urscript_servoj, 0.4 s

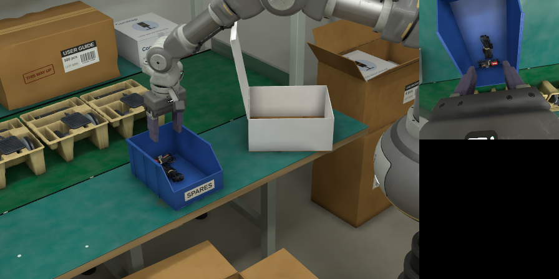R joints 4 67 -9 62 4 45 35, 681 -109 144, 10 -10 -99, 70 71 0, 60. Torso joints 203. Camera 326 1181 916, 16 -84 -52, -99 -16 -5
servoj([0.0615, 1.1738, -0.1528, 1.0783, 0.0734, 0.7851, 0.6186])
rq_move(93)
set_torso([0.203])

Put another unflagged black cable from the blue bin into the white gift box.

servoj([0.0660, 1.2381, -0.1502, 1.0427, 0.0768, 0.7556, 0.6208])
